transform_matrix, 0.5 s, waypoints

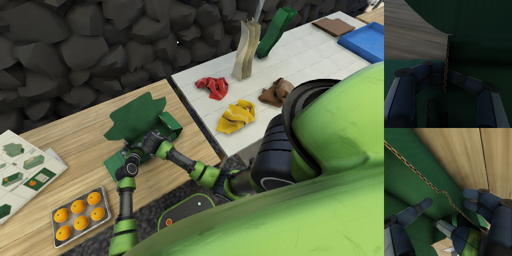R 491 -11 851, 10 16 -98, -93 36 -3, 53, tips 0 -36 133, 12 34 134, -12 35 134. L 571 105 833, 79 18 -59, 19 -98 -3, 0, tips 0 4 125, 12 -10 132, -12 -10 130. Base. Head -29 60. Camera 87 -32 1669, 44 -24 -87, -48 -88 0
right matrix: -0.346 -0.933 0.097 0.491 -0.920 0.358 0.159 -0.011 -0.183 -0.035 -0.982 0.851; gripper: 0.053; thumb: 0.000 -0.036 0.133; index: 0.012 0.034 0.134; middle: -0.012 0.035 0.134
left matrix: 0.587 0.194 0.786 0.571 0.088 -0.980 0.176 0.105 0.805 -0.034 -0.593 0.833; gripper: 0.000; thumb: 0.000 0.004 0.125; index: 0.012 -0.010 0.132; middle: -0.012 -0.010 0.130
base: 0.000 0.000 0.000
head: -0.500 1.052

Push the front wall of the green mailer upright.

right matrix: -0.422 -0.901 0.097 0.491 -0.884 0.433 0.177 -0.028 -0.202 -0.011 -0.979 0.900; gripper: 0.052; middle: -0.012 0.033 0.133
left matrix: 0.578 0.183 0.795 0.568 0.082 -0.983 0.167 0.103 0.812 -0.032 -0.583 0.823; thumb: 0.000 0.000 0.124; index: 0.012 -0.001 0.127; middle: -0.012 -0.001 0.127
